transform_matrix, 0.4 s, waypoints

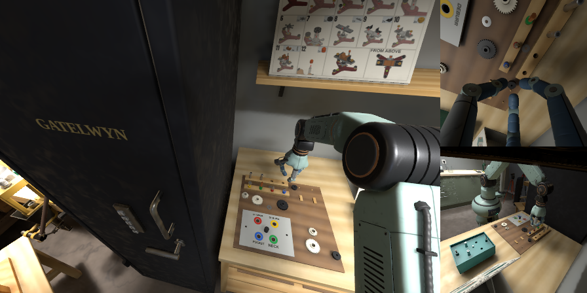R 584 15 983, 1 -1 -100, 100 -5 1, 23, tips 0 -19 147, 17 10 147, -17 10 146. Base. Camera 53 227 1567, 74 15 -65, 20 -98 0
matrix: 0.051 0.999 0.010 0.584 0.999 -0.051 -0.008 0.015 -0.007 0.010 -1.000 0.983; gripper: 0.023; thumb: 0.000 -0.019 0.147; index: 0.017 0.010 0.147; middle: -0.017 0.010 0.146
base: 0.000 0.000 0.000

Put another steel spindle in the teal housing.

matrix: 0.051 0.999 -0.001 0.622 0.999 -0.051 -0.001 0.119 -0.001 0.000 -1.000 0.962; index: 0.016 0.010 0.147
